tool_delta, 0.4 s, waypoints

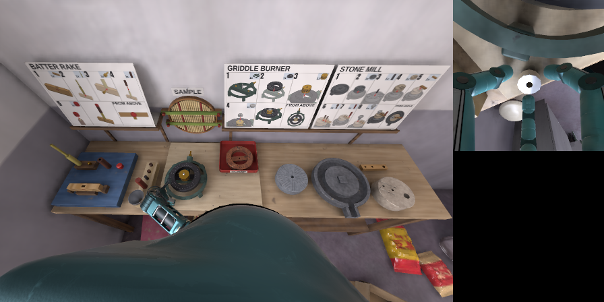R -318 877 248, 0 100 0, 51 0 -86, 46, tips 0 -31 152, 27 16 152, -27 16 152. Base. Camera 1715, 0 84 55, 100 0 0

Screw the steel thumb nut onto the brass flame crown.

R500501501500500500491t500505500i495497500m505497500 B500500500
